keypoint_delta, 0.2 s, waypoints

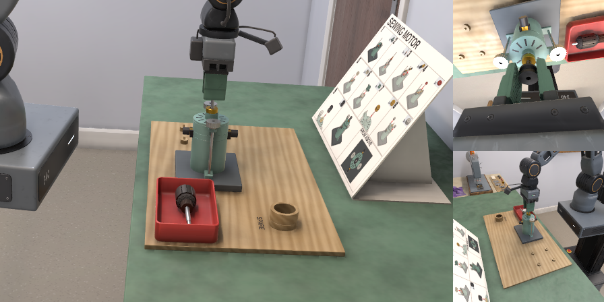R 14 431 1302, 0 100 0, 8 0 -100, 25. Base. Camera 1409, 3 39 92, 100 -8 0

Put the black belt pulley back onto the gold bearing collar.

R500506500501500492499500508 B500500500
